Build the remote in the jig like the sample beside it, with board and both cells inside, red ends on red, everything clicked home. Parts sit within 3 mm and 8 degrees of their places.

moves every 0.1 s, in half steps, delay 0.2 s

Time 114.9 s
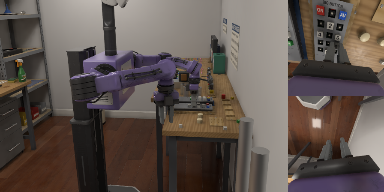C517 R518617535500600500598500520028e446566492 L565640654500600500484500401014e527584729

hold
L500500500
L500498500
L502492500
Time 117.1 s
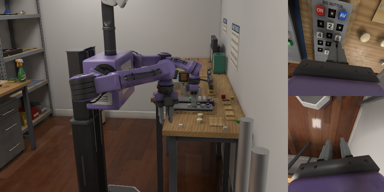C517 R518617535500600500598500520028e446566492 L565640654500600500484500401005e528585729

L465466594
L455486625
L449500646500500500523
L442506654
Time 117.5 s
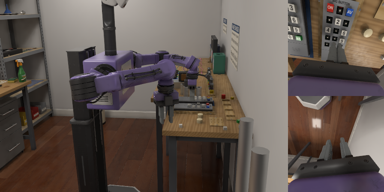C517 R518617535500600500598500520028e446566492 L563633661500600500484500401005e523581735

L441508658500498502500
L439510659
L441512658502498502500
L441512660e338472536
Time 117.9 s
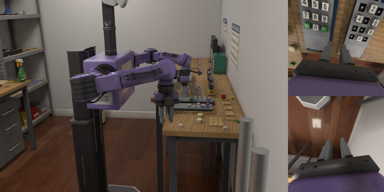C517 R518617535500600500598500520028e446566492 L555634684501600499484499401028e502579750

L441512660e340474525
L440510660e347474509
L441510658500498500500
L441510658
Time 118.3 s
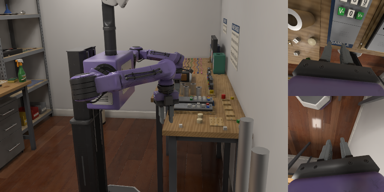C517 R518617535500600500598500520028e446566492 L545636709500600500485500401028e477575757

L444514653
L447518645
L456526619
L467534582502500502500
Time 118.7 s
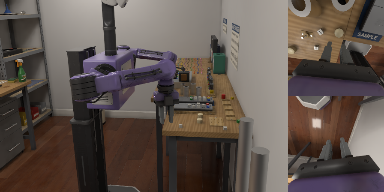C517 R518617535500600500598500520028e446566492 L536637733500600499485499401028e456573756

L481534547
hold
L498510509
hold
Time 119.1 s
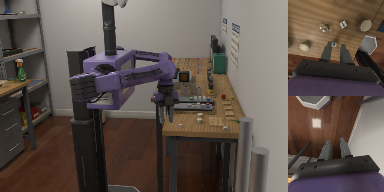C517 R518617535500600500598500520028e446566492 L530642749500600499485499401028e447574754

hold
hold
L498510498500498500500
L496518499
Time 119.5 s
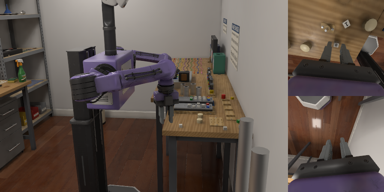C517 R518617535500600500598500520028e446566492 L530643750500600500485500401028e447575754

L495522497
L498520498
hold
L500506500500500500472
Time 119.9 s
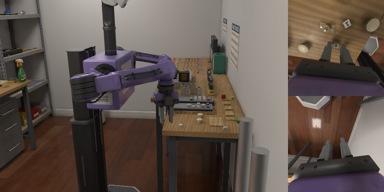C517 R518617535500600500598500520028e446566492 L529645750500600500486500401028e447575754

L500502500
hold
hold
L500498500
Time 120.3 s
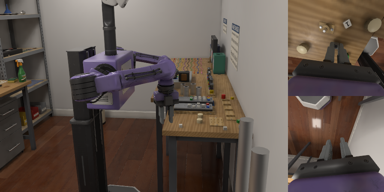C517 R518617535500600500598500520028e446566492 L529647749500600500486500401014e447575754

L500482498
L503464493
L513446471
L523440442
L540450403
L552464372
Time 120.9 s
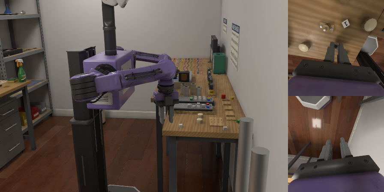C517 R518617535500600500598500520028e446566492 L530642748500600500486500401014e447574754

L559478352500502500500
L563484343
L564486339
L564488339498502498500
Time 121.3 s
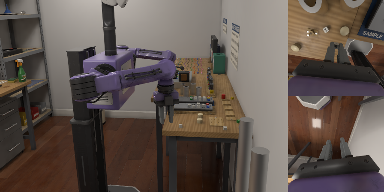C517 R518617535500600500598500520028e446566492 L537635732500600501486501401014e458573757

L564488339
L564488337
L564488337
L566488336500502500500
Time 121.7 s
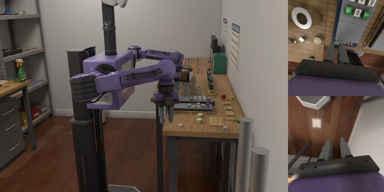C517 R518617535500600500598500520028e446566492 L547634707500600500485500401014e481576757

L564490339e657524415
L563494343e644520403
L554508361e616524406
L545522387
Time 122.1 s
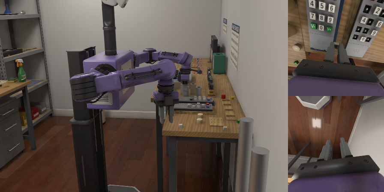C517 R518617535500600500598500520028e446566492 L558632681499600501484500401014e507580748

L531534427
L517538460498500498500
L508530486
hold
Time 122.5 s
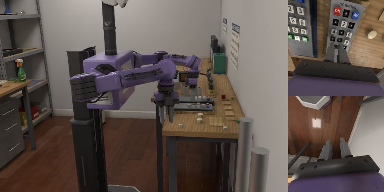C517 R518617535500600500598500520028e446566492 L566634662499600501484501401014e523583734

hold
hold
hold
L500502500
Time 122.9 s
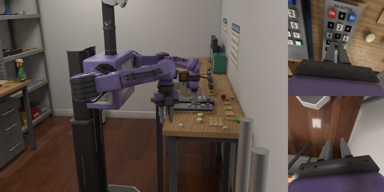C517 R518617535500600500598500520028e446566492 L567638660500600500484500401014e524584733

L498504500
L498508500
L500510500
L500510500
L500508500
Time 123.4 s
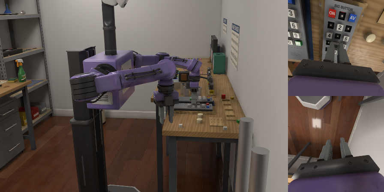C517 R518617535500600500598500520028e446566492 L566638660500600500484500401014e524585733

hold
L500502500
hold
hold
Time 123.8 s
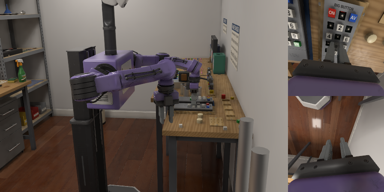C517 R518617535500600500598500520028e446566492 L566640660500600500484500401014e524585733

L500500500500500500510
L500500500500500500505
hold
hold
L500496500
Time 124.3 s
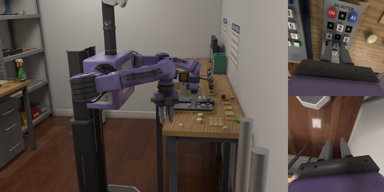C517 R518617535500600500598500520028e446566492 L566640660500600500484500401020e524585733

L500492500
L500490500
L500492500
L500496500500500500488
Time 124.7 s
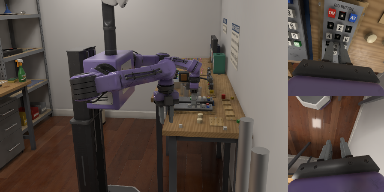C517 R518617535500600500598500520028e446566492 L566639660500600500484500401019e524585733

hold
hold
hold
L500506500
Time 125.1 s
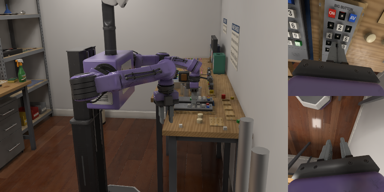C517 R518617535500600500598500520028e446566492 L567638660500600500484500401005e524585733

L500516500
L500528500
L500534500
L500536500
hold
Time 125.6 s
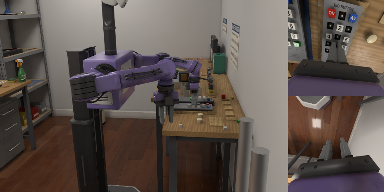C517 R518617535500600500598500520028e446566492 L567640660500600500484500401005e524585733

L500524502
L500504502
L499482504e498498502
L498464511500498502500
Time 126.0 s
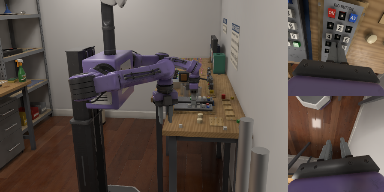C517 R518617535500600500598500520028e446565492 L566640660501600500484500401005e524585732

L490448534500482500500
L481442571500460498500
L473454611500430500500
L466468641500402500500
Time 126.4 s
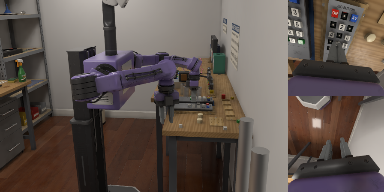C517 R518617535500600500598500520028e446566492 L566635662500600500488500401005e524584734

L463480656500380500523
L461486658500366500500
L461488654500360502500
L462488648500358502500
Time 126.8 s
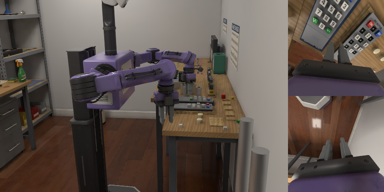C517 R518617535500600500598500520028e446566492 L561630684501600500538500408028e509579746

L463490648500358502500
L464490650500358502500
Re500502500 L462490652500360500500e384490521
L463490656500366500500e389488514
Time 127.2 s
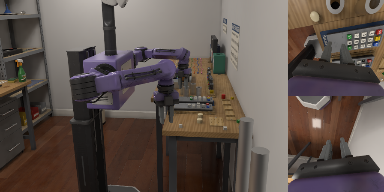C517 R518617535500600500598500520028e446566492 L555628707500600500591500459028e489577755

L463500648500380500500e403482505
L467512633500400502500
L474538607500426502500
L481564579502450502500
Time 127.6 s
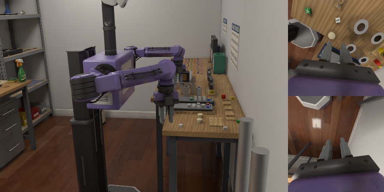C517 R518617535500600500598500520028e446566492 L549627730501600499596500529028e471576758

L488580551502470500500
L493582528
L496564513
L499538504
